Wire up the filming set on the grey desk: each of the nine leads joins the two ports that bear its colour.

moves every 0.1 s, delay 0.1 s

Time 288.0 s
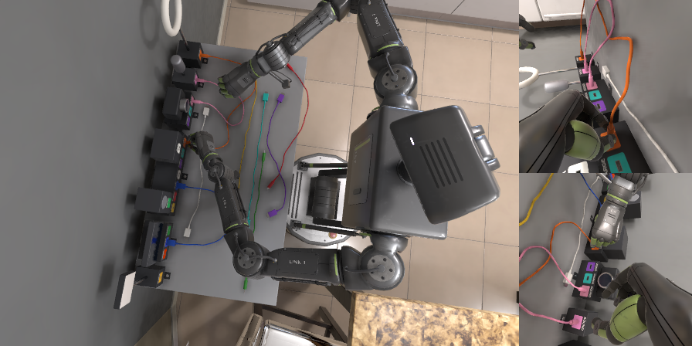C582 R474741359444573538444500417020t515522624i515571625m506544574r490540566l479539559e573691405 L441766316420557518479501402000t516461624i516441626m507455563r490457556l478459551e497708218

L493498496t503474488i505530485
L490497495500499501500t503473487i505531485
L489497495
L488497494
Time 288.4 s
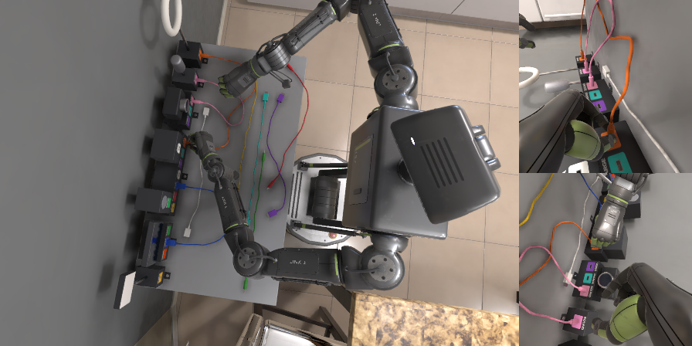C582 R474741359444573538444500417020t515522624i515571625m506544574r490540566l479539559e573691405 L440766316420557518478501402000t517461624i516441626m507455563r490457556l478459551e497707219

L486498494
L485498493499498501500
L484499493499497502500
L484499492
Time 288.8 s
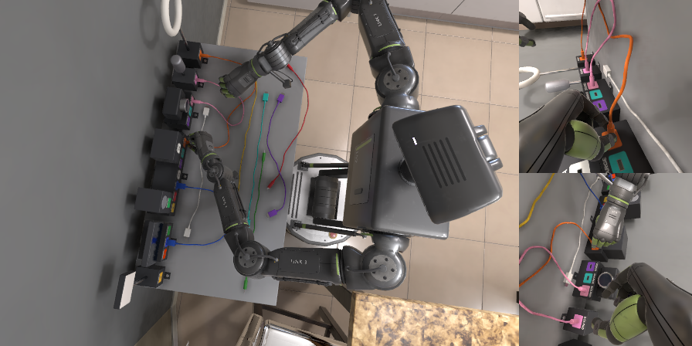C582 R475741359444573538444500417020t515522624i515571625m506544574r490540566l479539559e573691405 L440766316420558518478501402000t518460623i517441626m507455563r490457556l478459551e497707219

L485499493
L489500495500499501500
L494500496500499500500
L499500497500499500500
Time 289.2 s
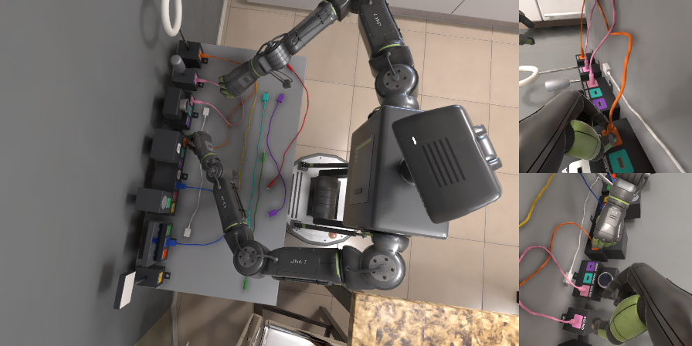C582 R474741359444573538444500417020t515522624i515571625m506544574r490540566l479539559e573691405 L439766316420557518478501402000t517461624i517441626m507455563r490457556l478459551e497707219

L499500498
R501499499
hold
hold
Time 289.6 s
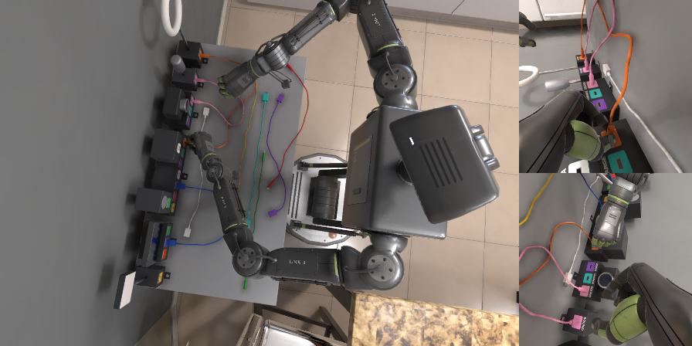C582 R474741359444573538444500417020t515522624i515571625m506544574r490540566l479539559e573691405 L440766316420558518479501402000t516461624i516441626m507455563r490457556l478459551e497707218

R500499498501501501500 L498499499t502479492i504524490
R498500497501503501500 L499497500t501493498i501508498
L500493500t500501500i500498500
R499499498500501500500 L502488499t500502499i500496500
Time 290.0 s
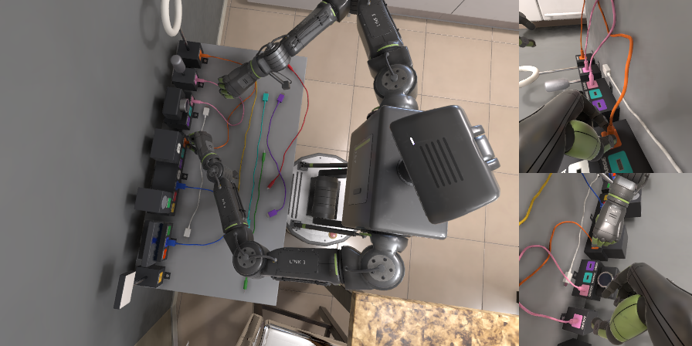C582 R473741358444573540442500419020t515522624i515571625m506544574r490540566l479539559e572692404 L440766316420558518479501402000t516463624i516442626m507455563r490457556l478459551e497706219

R498501496501504500500 L507478498t500504499i500495500
R495503494501509501500 L514472496500499500500t499505500m500499503r500500503l500500503
R491505492502513502500 L518473489500494500500i500498500m500501504r500501504l500501503
R488506491503516502500 L521478481500488500500i499500499m499501508r500502507l501502506e500494481
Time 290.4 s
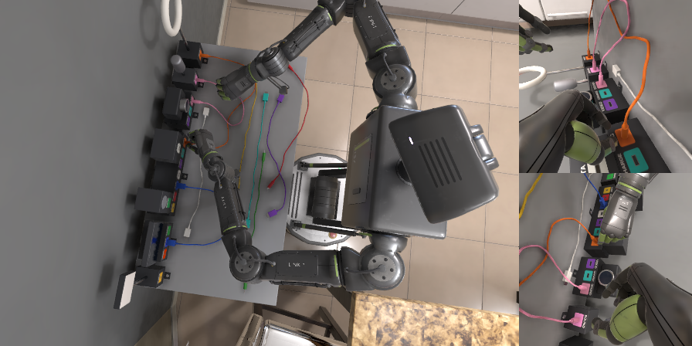C582 R472743357447572546435500424020t515522624i515571625m506544574r490540566l479539559e567697402 L443757315420557516481501402006t516467624i516436626m507455565r490458558l478459553e495701213

R487507490503517502500 L521486475500484499500i499501499m499500505r500501504l501501503
R487507490503517502500 L520491473500482499500t499501500m500499504r500499503l500500503
R487508491503517502500 L521495473500481500500m500500502r500500502l500500502
R486508491503517502500e469518476 L520496474499482500500m500500502
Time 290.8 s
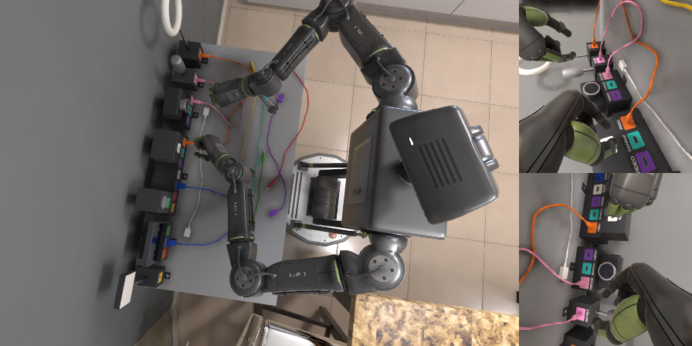C582 R466746354459569560418501443020t515522624i515571625m506544574r490540566l479539559e554706394 L452751304419558497505502400007t515468624i515437625m506456571r490458563l478460557e497703206

R486509491503517502500e469516473 L520496473499482500500m500500502
R486510490503517502500 L520496473499481500500m500500502r500501501l501500501
R487511490503518501500 L520497473500481500500r500501501
R487512491504517501500 L519498473500481500500r500500501
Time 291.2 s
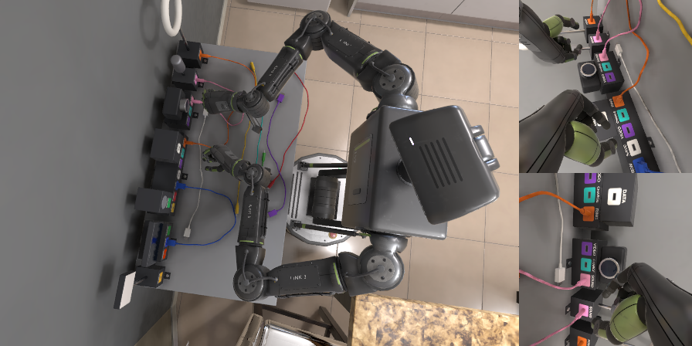C582 R460751351475565572406501466020t515522624i515571625m506544574r490540566l479539559e541713382 L460750291423558475532502405007t515469624i515437625m506456573r490460565l479460559e499707205

R486512491504517501500 L519499473499481500500r500500501l500501501
R486513491503517501500 L519500473499481500500
R486516491503517501500 L519501473499482500500e503509504
R487518492503515501500 L519503474499482500500e503509504
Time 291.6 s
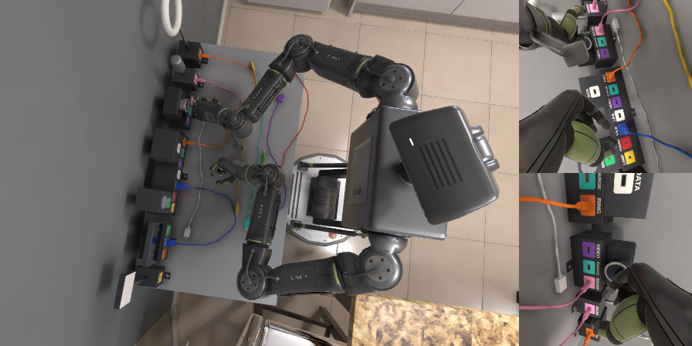C582 R454757348494561579400501492020t515522624i515571625m506544574r490540566l479539559e531719366 L468750279433559455557502418007t515469624i515437625m506456574r490460566l479461560e501712205

R491522494503511500500 L519504474500481500500
R495523496502507500500 L518505474500482500500
R498517498501504501500 L515504479499485500500
R500508500 L512503485499489500500e507513501
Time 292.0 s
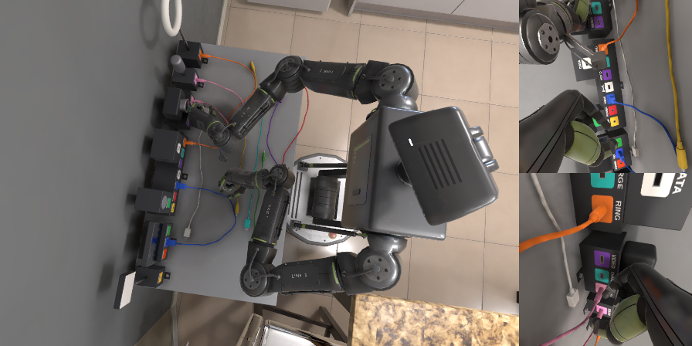C582 R451766346507558581400501508020t515522624i515571625m506544574r490540566l479539559e527723356 L476752267447560440576503435007t515469624i515437625m506456574r490460566l479461560e503717205

R501504500 L510503490500492500500e525537498
R501503501 L508503490500493500500e543556497
R501502500 L510505484499490500500e555560501
L514506477498486501500e561554506
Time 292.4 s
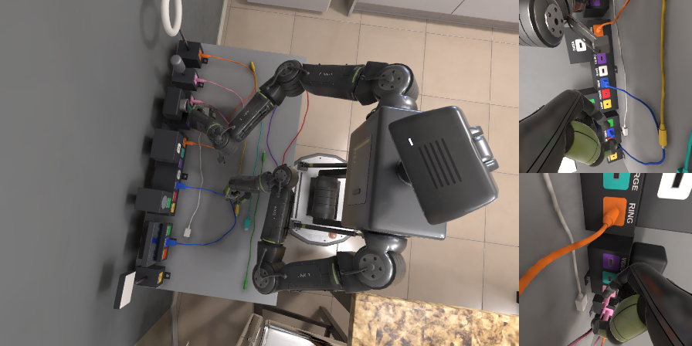C582 R451769346507558581400500508020t515522624i515571625m506544574r490540566l479539559e528723355 L480753261456561434584503446007t515469624i515437625m506456574r490460566l479461560e519737205

L517508472498483501500e561545509
L518510471499483501500e554533509
L516515476499485501500e545523507
L512521483499489501500e540516506
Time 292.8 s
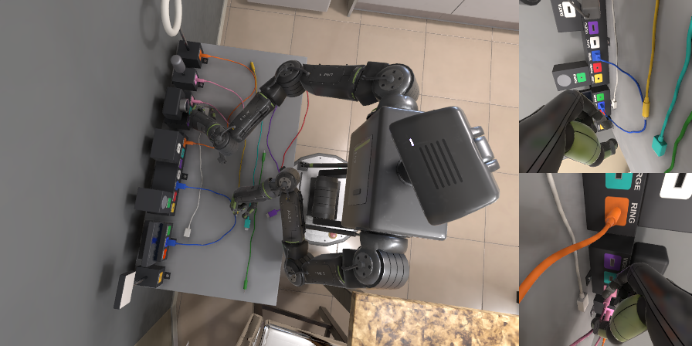C582 R451769346506558581400500508020t515522624i515571625m506544574r490540566l479539559e528723355 L487757249474561425595502469007t515469624i515437625m506456574r490460566l479461560e543752208

L507522490499494500500e532511505
L503517496e520507503
L502510499e511504502
L501504500
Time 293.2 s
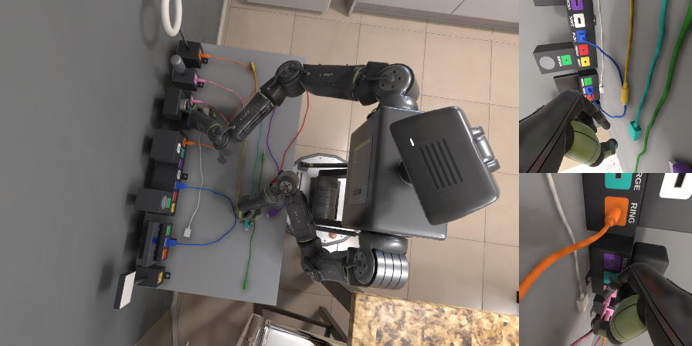C582 R451769346506558581400500508020t515522624i515571625m506544574r490540566l479539559e528724355 L489766245480560422597502477007t515469624i515437625m506456574r490460566l479461560e553756209

hold
hold
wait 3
R501499501 L501498501
hold
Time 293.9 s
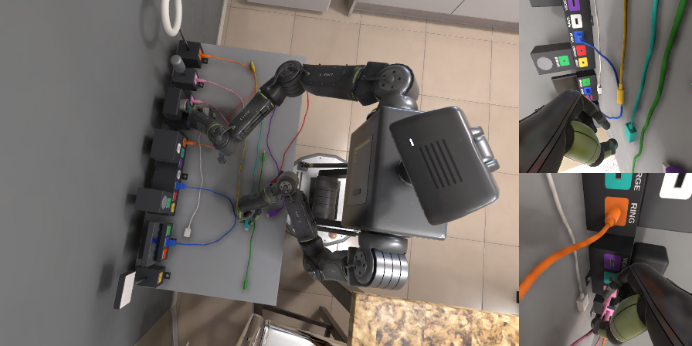C582 R451769346506558581400500508020t515522624i515571625m506544574r490540566l479539559e528723355 L489767246480560423597502476007t515469624i515437625m506456574r490460566l479461560e553756209

hold
hold
R500502497 L500504499501499500500t500509500i500492500
R499506494500501500500 L500510499
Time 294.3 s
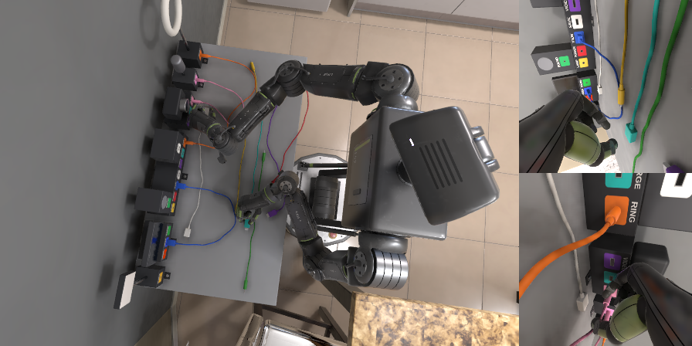C582 R451769346506558581400500508020t515522624i515571625m506544574r490540566l479539559e528724355 L489767246480560423597502477010t515471624i515435625m506456574r490460566l479461560e553756209

R499511490499501499500 L500515498
R499514490499501499500 L500518498500499501500
R500514496500501500500e498502490 L501516498
R501512503 L502511500
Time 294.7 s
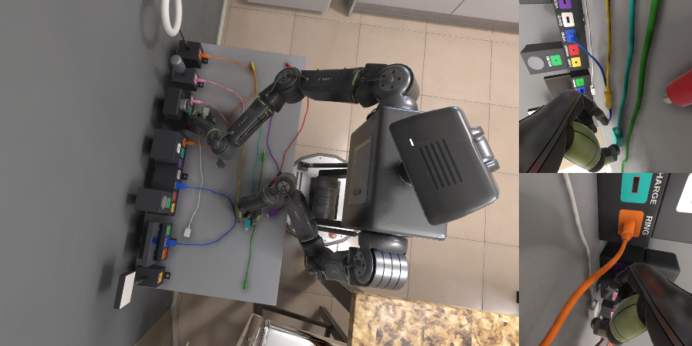C582 R450775343509559581400501510020t515522624i515571625m506544574r490540566l479539559e527725349 L489774245481560423598503478020t515477624i515429625m506456574r490460566l479461560e555756209

R502506508 L501505500
R503502509
Lt501500501
R501500502
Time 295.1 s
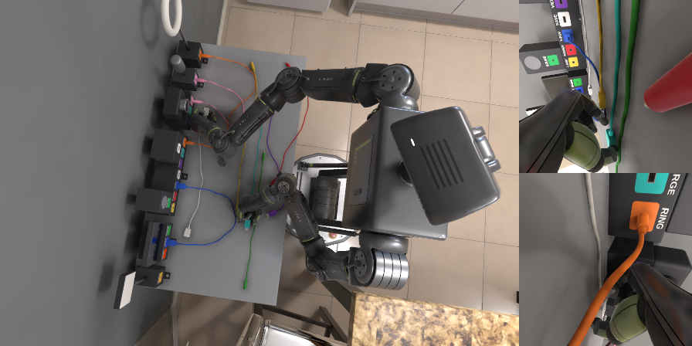C582 R451777346508558581400500510020t515522624i515571625m506544574r490540566l479539559e528725351 L489775245481560423598504478020t514478624i515429625m506456574r490460566l479461560e555756209

Lt502500501
hold
Lt503500500
Rt501505500i500494500 Lt502493500i500505500
Rt500501500i500498500 Li501510500
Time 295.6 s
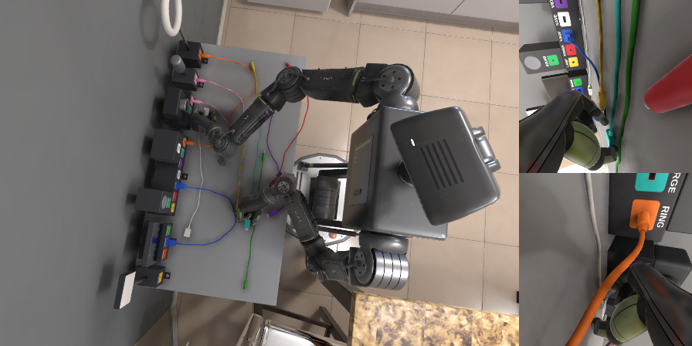C582 R451777346508558581400500510020t515522624i515571625m506544574r490540566l479539559e528726351 L489775245481560423598503478020t513477625i515429625m506456574r490460566l479461560e555756209

Rt501507499i501493499m500500499r500500498l500500499 Li501505500
Rt502512498i502488497m500500497r500500497l500500497 Lt502494500i501507500
Rt502513498i502487497r500500497 Lt502496499i501506499
Rt501509498i501490497m500500497r500500497l501500497 Lt502491497i502511497m500500499r500500498l500499498
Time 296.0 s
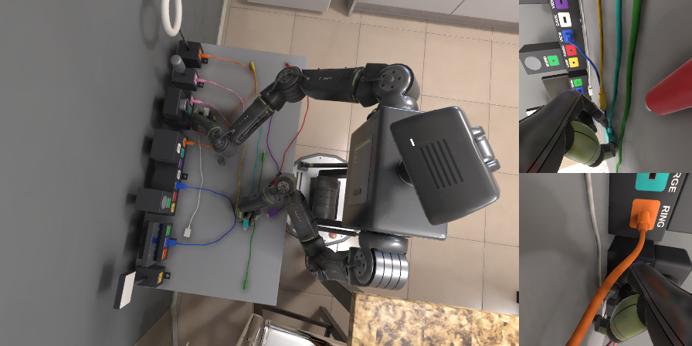C582 R451777346508558581400500510007t515531623i516563624m506544572r490540564l479539557e528726351 L489775246480560423597504478011t514471625i515433626m506456574r490460566l479461560e555756209

Rt501508498i501491498m500500497r500500497 Lt502487496i502517495m500500497r500500497l501500497
Rt501508498i501491498m500500497r500500497l501501498 Lt502488497i503516496l501500497
R500500499t501509498i501490498m500500497r500500497l500500498 Lm500500497r500500497l501499497
R500500495m500500497r500500497l500500498 L502498500m500500497r500500497l501500497
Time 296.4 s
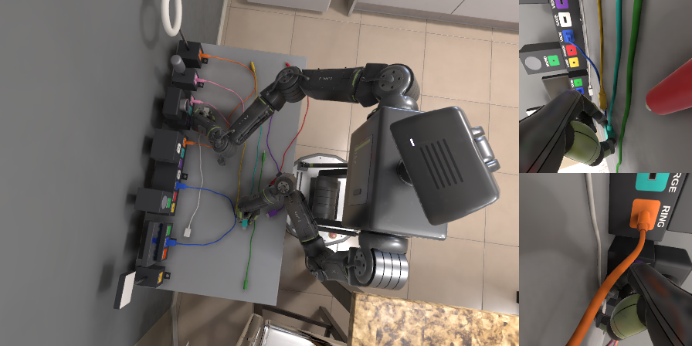C582 R451777346508558581400501510006t515532623i515562624m506544568r491540560l479540555e528726351 L488775246480560423597504478005t514467624i515436626m507456571r490460563l479461557e555756209

R499498490t502511497i502490497m500500497l500500498 L502493500m500500497r500500497l500500498
R499488488 L501485501m500500497r500500497l500500498
R499478490i502489497m500500497r499501498l500501498 L501480503t501493498i500508497m500500497l500500498
R500477494t501507498i501493498m500501498 L501482503t501496499i500505499m500500497r499499498l500499498
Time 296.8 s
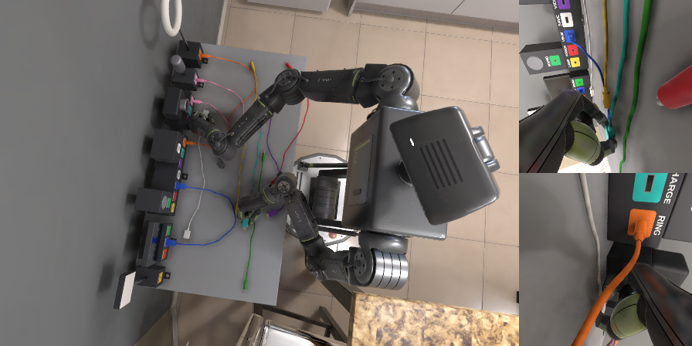C582 R450774342508559581400501510006t515531624i516562625m506544565r491540558l479540552e526724349 L489771246481560423597503478006t515468624i516438626m507456567r491460559l479460554e554756210

R501483498t500504499i500496499r500502499l500501499 L501487502l500499499
R501490500m500500501l500500501 L501493501t501494499r499498500
R501496500i500496499m500500502r500501501 Lm500500501
hold
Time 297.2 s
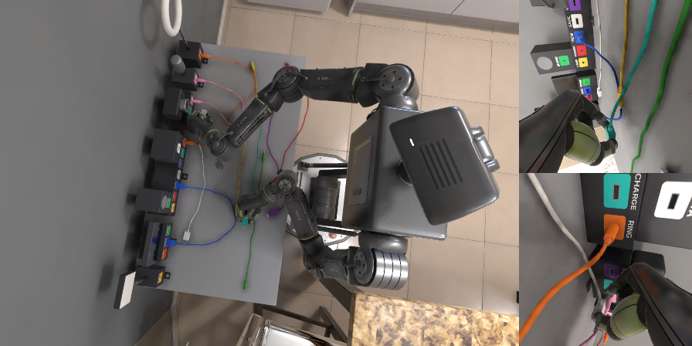C582 R450769341508559581400501510007t515531624i516562625m506544564r490542557l478541552e526723350 L489767247481560423598503478007t515468624i516437626m507456565r490459558l479460552e553756211

Lt500496499i500504499m500500502r500500501l500500501
Rt501505499i501495499m500500501r500500501l501500501 L501498501500501500500t500497499l500500502
R502498499500498500500t501506499i501494499 L499495503500502500500r500500501
R503497499500496500500r500501500 L497490505500504500500t501496499m500500501r500500501
R504496499500492500500m500500499l500500499 L494484510501508500500e489497500
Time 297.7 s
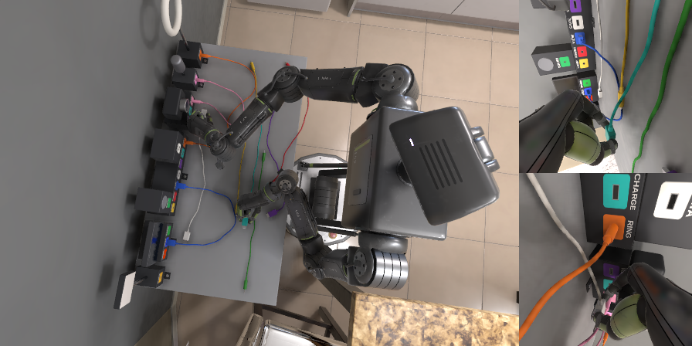C582 R450769341507559581400501508007t515531624i516562625m506544565r490542558l479541553e526723352 L488766247479560423597503476007t515469624i515437626m507456567r490458560l478460554e552756211

R505495498500489500500t501507498i501493498 L491480515500512500500e485496500
R507495498500487500500t500507498 L488481519500515500500e485495500
R508495497499485500500 L486484522500517500500e485495499
R507494497499485500500 L485486523501519500500
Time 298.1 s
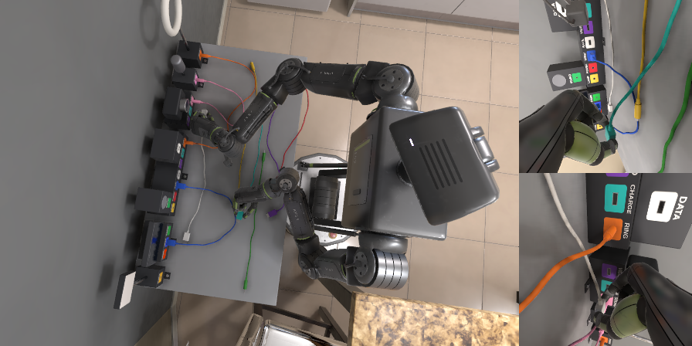C582 R452767340493559581400501491007t515531624i516562625m506544565r490543558l478541552e530723361 L483758255465560428591503458007t515469624i515437626m507456567r490458560l478460554e546754211

R507494498500485500500e509493523 L484487523501519500500
R506494498500485500500 L484488522500519500500
R505495498500486500500 L484489522500519500500t500495498
R505496498499486500500 L484491522501519500500t500493498i501507498
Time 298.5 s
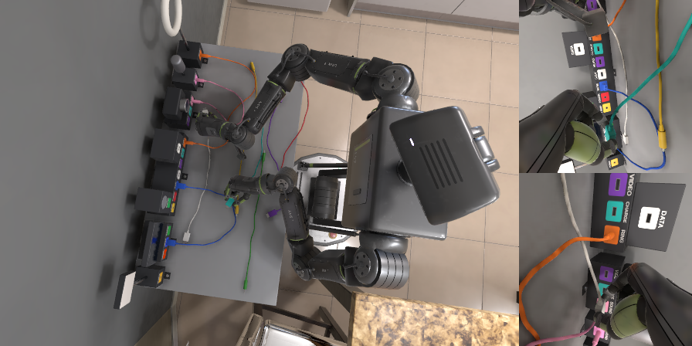C582 R453765339475559577405501468007t515531624i516562625m506544565r490543558l478541552e535720370 L476753265446560441575502434007t515469624i515437626m507456567r490458560l478460554e540751210

R504496498499486500500 L484493522501519500500t500492498i501508498m500500499r500500499l501500499
R503496498500487499500 L484495521501519500500t501489497i502511496m500500498r500500498
R503496498500488500500 L484497521501519500500t501485496i502514496m500500497r500499497l500499498
R502496499500488500500 L483499521501519500500
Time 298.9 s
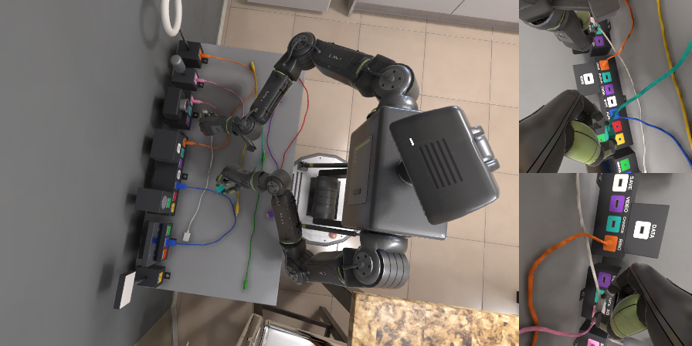C582 R454764338461560570413501450007t515531624i516562625m506544565r490543558l478541552e539717377 L468750276432560458554502416006t515468624i515438625m507456566r490458559l479460553e533748207

R502496499500487500500 L483500521501519500500t501484495i502515495m500499498r500499498l500499498
R502496499500488500500 L483501521501519500500t501487496i502515495
R502497499499489500500 L483503520501519500500t501489497i502512496
R501497499499489500500 L483504520501519500500t502491497i502510497m500500499r500500499
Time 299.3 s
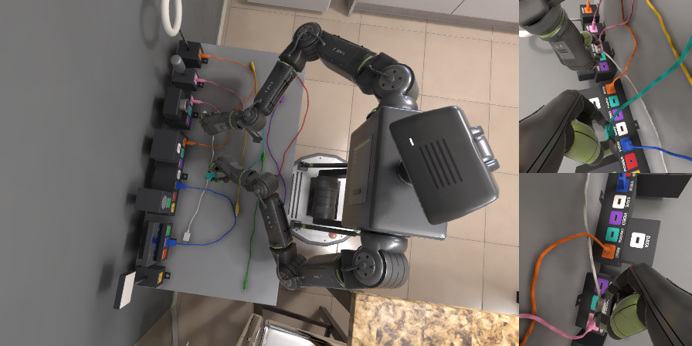C582 R454763338449560561424501435007t515531624i516562625m506544565r490543558l478541552e543714383 L460751287422560479527502404006t514467624i515438626m507455564r490457557l478458551e526742204

R501497499500489500500 L483506521501519500500t501491498
R501497499500489500500e504488510 L482506521501519500500t501491498i501509498
R501497499500489500500 L482507521501519500500
R501497499499489500500 L482509520500518500500
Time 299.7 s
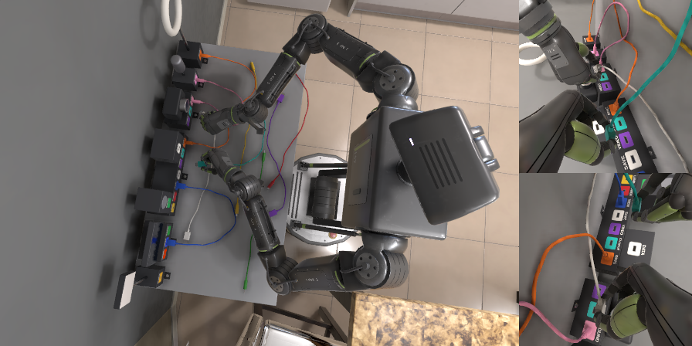C582 R454762337439560552436501423007t515531624i516562625m506544565r490543558l478541552e545710387 L453754298420560502499502400007t514468624i515438626m507455563r490457556l478458551e517735203

R501497499499489500500 L482512517500516500500t501493498i501508498
R501497500500490500500 L485517512501511500500t501494498i501506498m499500502r500500501l501500501
R501497499500490500500 L488522506501506500500t501496499i501505499m499501503r500501502l501501502
R501497499500490500500 L493521502500503500500t501496499i501504499m500501504r500501503l501501503
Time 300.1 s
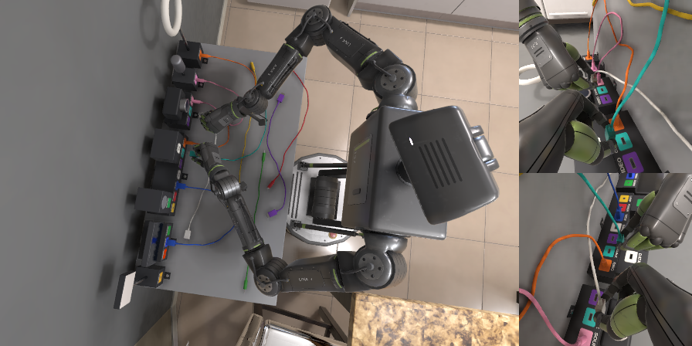C582 R454761337432561541448501414007t515531624i516562625m506544565r490543558l478541552e547706390 L446761305422560518479502402007t514468624i515437626m506455564r490457557l478458551e511728206

R500497499500489500500 L496514500t501494499i501505499m500500504r500501503l500501503
R500497499500489500500 Lt501495499
R500497500500490500500t502507499r500500499 L501501499m500500501
R501498499500490499500
